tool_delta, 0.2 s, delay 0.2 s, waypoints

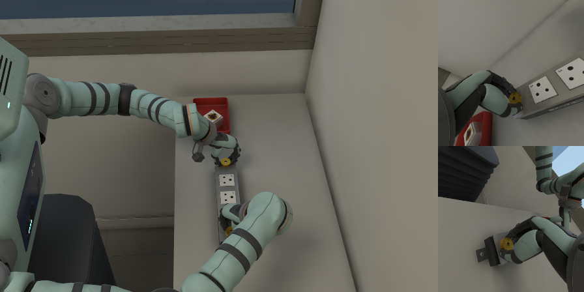R 36 954 591, 0 100 0, -62 0 78, 21, tips 13 22 104, 18 57 105, 3 55 105. L 23 952 806, 0 100 0, -93 0 -36, 21, tips 13 -22 104, 18 -57 105, 3 -56 105. Base. Camera 1011, 0 74 67, 100 -1 0

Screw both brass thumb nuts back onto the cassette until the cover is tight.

R500500500500500536484t501510497i500491498m500497499 L500500500500500537485t501489497i500508498m500504499 B500500500
